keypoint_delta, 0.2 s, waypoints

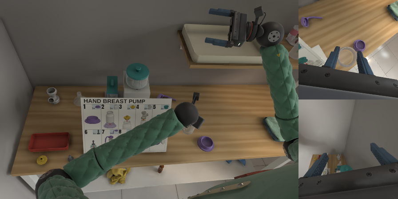R 272 384 684, -98 7 18, 14 -43 89, 110. L 290 751 528, 40 78 47, 78 -3 -62, 44. Base. Camera 1014, 10 77 63, 99 -12 0

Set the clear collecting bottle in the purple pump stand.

R500500501 L528545495502499492518499492 B500500500
